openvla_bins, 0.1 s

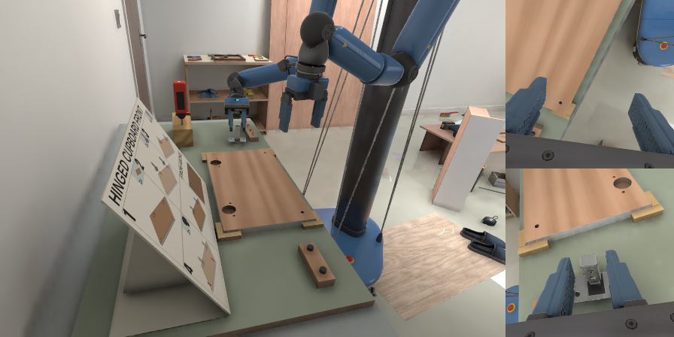R -57 -156 1080, 5 90 -43, -99 1 -10, 37. L 125 -117 750, -9 86 50, 87 -18 45, 94. Base. Camera 483, 4 -87 -49

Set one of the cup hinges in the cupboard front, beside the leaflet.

128 133 127 128 128 128 93 128 128 128 128 128 128 255 128 128 128
